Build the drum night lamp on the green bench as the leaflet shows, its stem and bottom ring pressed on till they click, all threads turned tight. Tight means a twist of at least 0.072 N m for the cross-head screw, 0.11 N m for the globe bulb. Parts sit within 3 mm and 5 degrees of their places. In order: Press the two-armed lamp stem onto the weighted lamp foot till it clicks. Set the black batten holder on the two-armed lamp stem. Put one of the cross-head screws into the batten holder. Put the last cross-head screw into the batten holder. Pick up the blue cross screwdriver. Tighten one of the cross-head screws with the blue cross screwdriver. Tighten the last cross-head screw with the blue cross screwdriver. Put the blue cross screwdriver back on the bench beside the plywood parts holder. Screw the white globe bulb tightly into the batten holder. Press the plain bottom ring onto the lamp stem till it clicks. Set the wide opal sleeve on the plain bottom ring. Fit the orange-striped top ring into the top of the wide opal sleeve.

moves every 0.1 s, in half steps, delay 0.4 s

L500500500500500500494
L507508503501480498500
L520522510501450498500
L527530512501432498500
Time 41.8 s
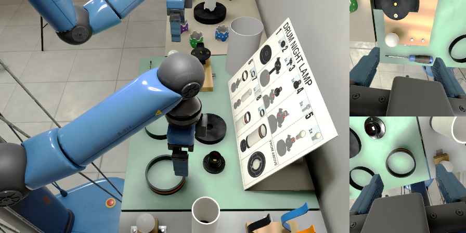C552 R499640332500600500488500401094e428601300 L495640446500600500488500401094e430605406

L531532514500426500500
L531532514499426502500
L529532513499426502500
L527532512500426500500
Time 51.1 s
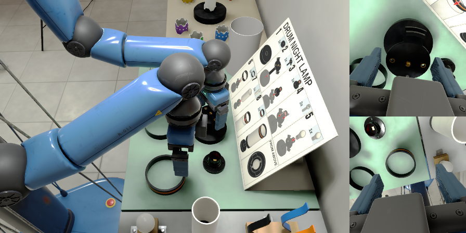C552 R499640331500600500488500401094e428601300 L518673383500600500550500414090e439603391

R448508468502464488500 L500428494500502500469
R429510456504452484500 L502428465500510500500
R424508452503448482500 L507444434500516500500
R434508459502456484500 L512472411499522502500
R454506470500468487500 L515502401499526502500
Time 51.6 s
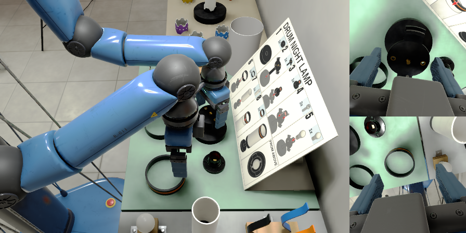C552 R496640330502600501494501400094e424603299 L518669383499600500551500414090e439603391

R478504485500482494500 L514542411500524500500
L512570432500518500500
L508572456498510499500
L503560475498506499500
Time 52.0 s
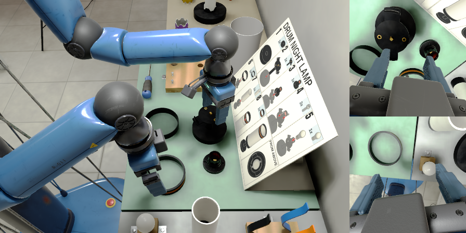C552 R481642321514599506530501405094e402608289 L520657370499600500540500408059e442602387

L500534489
hold
hold
L499500502
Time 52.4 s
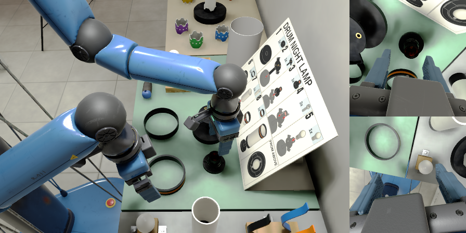C552 R478643319516598507538500407094e397608287 L522671354499600500527500404059e449598380

hold
hold
hold
L502500501
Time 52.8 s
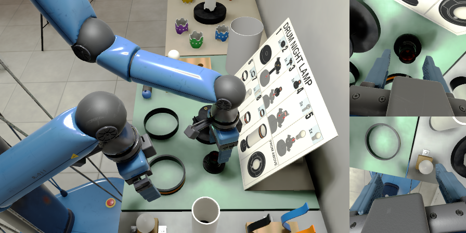C552 R478643319516598507537500407094e397608287 L522673353499600500526500403059e449598380

hold
hold
hold
L489520496501504498500
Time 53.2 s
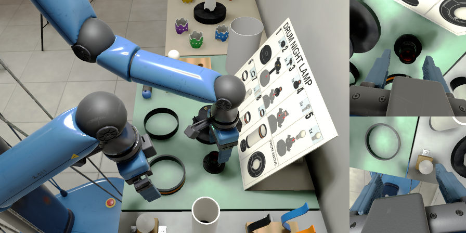C552 R478643319516598507537500407094e397608287 L522674353499600500526500403059e449598380

L481542493501506498500
L485546494
L496538499500500500460
L500522500500500500460
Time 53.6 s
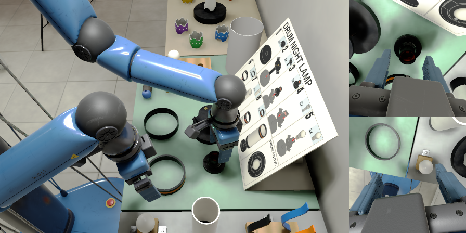C552 R478643319516598507537500407094e397608287 L522674353499600500526500403059e449598380

L500508500500500500460
hold
L498500499500500500460
L500498500500500500460
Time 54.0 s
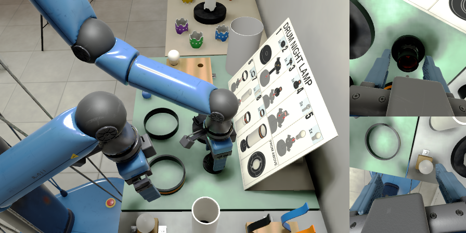C552 R478643319516598507537500407094e397608287 L520683352499600500524500403059e449598379

hold
L500500500
hold
hold
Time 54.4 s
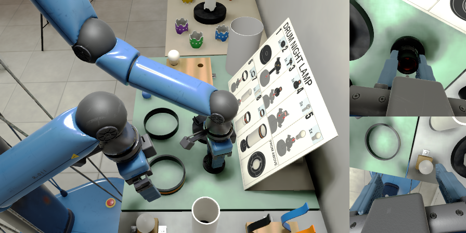C552 R478643319516598507537500407094e397608287 L520684352500600500524500403033e450597379

hold
hold
L498498499
hold
hold
L498500499
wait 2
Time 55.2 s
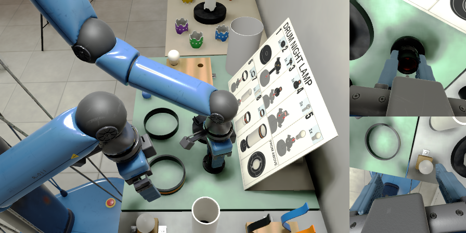C552 R478643319516598507537500407094e397608287 L520684352500600500524500403033e450597379

L500480500
L501458503500502500500
L505440510500508500500
L511428521500514500500
L520418537500530500500
L528416551500546500500
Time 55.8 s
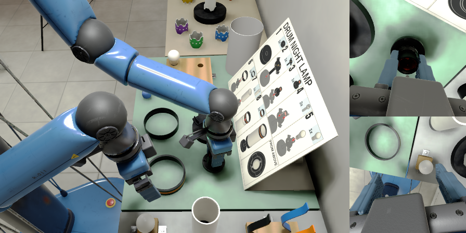C552 R478643319516598507537500407094e397608287 L519681352500600500523500403033e449598379

L521424563500556500500
L511438574502562501500
L490468578502568501500
L473496573502570501500
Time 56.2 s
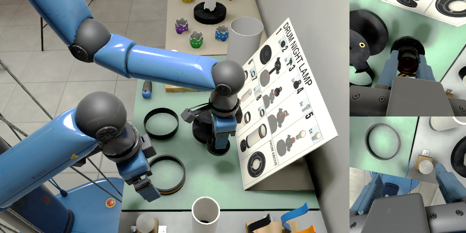C552 R478643319516598507537500407094e397608287 L523664358500600500505500400033e447599382

L464514561502560501500
L467518548500546500500
L479512527500526500500
hold
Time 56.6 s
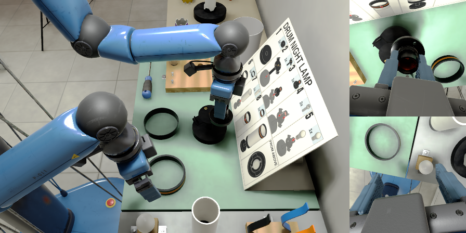C552 R478643319516598507537500407094e397608287 L523654374500600500458500409033e446600387

hold
hold
L500500500
hold
